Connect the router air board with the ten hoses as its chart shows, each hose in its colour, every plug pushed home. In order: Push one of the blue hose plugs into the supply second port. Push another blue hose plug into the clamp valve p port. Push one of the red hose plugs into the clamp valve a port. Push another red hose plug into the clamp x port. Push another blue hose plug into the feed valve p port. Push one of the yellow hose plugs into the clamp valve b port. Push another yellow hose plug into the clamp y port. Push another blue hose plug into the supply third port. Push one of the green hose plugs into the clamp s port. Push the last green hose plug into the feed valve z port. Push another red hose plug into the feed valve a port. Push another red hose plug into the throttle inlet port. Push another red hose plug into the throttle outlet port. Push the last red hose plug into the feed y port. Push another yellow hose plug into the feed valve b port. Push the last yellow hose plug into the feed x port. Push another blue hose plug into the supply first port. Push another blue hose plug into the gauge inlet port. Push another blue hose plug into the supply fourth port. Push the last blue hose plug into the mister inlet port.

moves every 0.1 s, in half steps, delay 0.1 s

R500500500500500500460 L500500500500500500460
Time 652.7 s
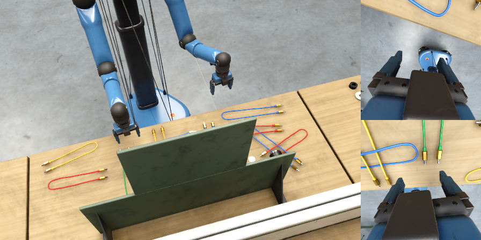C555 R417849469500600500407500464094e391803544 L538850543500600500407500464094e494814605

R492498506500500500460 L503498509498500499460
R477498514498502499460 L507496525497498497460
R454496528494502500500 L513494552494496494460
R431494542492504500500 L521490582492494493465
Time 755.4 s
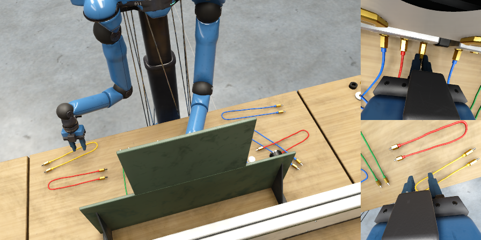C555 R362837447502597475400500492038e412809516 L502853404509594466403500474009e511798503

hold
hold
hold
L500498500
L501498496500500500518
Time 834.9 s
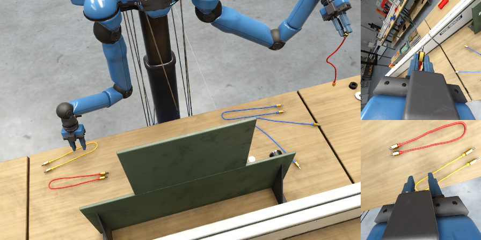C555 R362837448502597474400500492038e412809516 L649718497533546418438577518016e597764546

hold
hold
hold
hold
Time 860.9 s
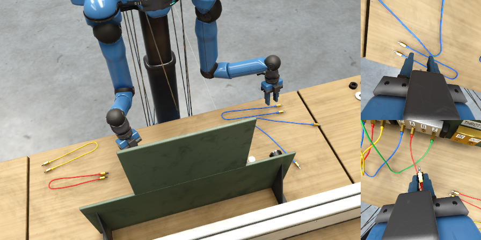C555 R435822422527590465421500439016e415809512 L599837509511597476409500458038e522809545

R427558440501544502500
R452574438500538502500
R477582436498530501500
R496582435498524500500
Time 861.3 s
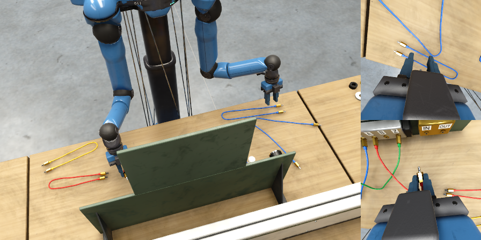C555 R421835409515590460406500465016e414808509 L599837509511597476409500458038e522809545

R510568430500514500500
R514552429500506500500
R514538436
R513530448
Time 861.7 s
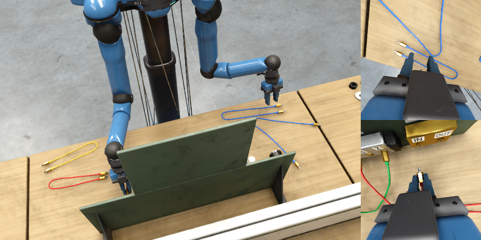C555 R423849394512590459404500474016e415807499 L599837509511597476409500458038e522809545

R509518465
R504510483
R502504492
hold
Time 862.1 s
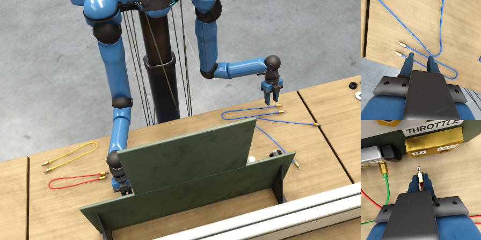C555 R425853388511590459404500474016e415805492 L599837509511597476409500458038e522809544

hold
hold
R498500491
R494500482
R495498480
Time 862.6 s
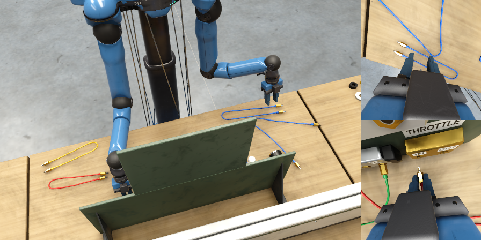C555 R425853387512590458404500474016e415804491 L599837509511597476409500458038e522809545

R496498483
R500498484
R504498485
R504498483498500501500
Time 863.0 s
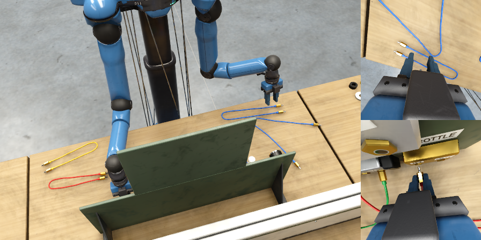C555 R424853382512590459404500474016e415803487 L599837509511597476409500458038e522809544

R505498481
R504498483
R503498486
hold
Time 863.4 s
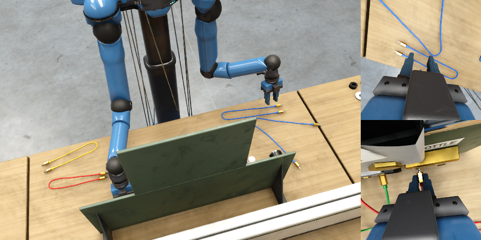C555 R425853380511590458403499474016e416802484 L599836510511596476409500458038e522809545

hold
R503496486496500499500
R505496479494500499500
R507496473
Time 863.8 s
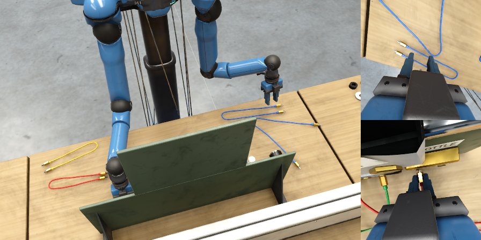C555 R425853380511590458403499474016e416802484 L599836510511596476409500458038e522809545

R508494469
R508494469494500499500
R507494473
hold
